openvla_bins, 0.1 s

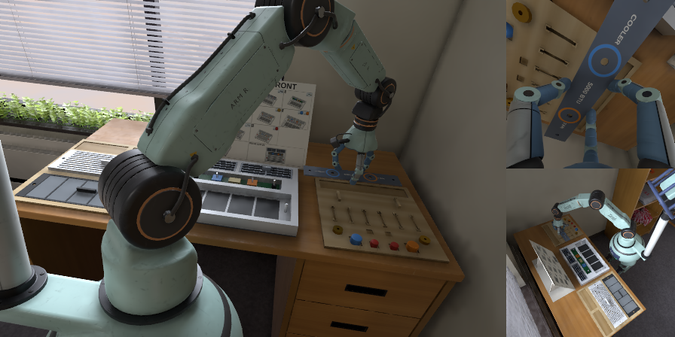R 290 11 874, -6 83 55, 10 -55 83, 60, tips 0 -41 147, 31 19 146, -32 19 146. Base. Camera 562, 7 -84 -54

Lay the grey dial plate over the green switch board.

107 126 129 128 128 128 81 128 128 128 129 128 129 128 128 128 128 128 128
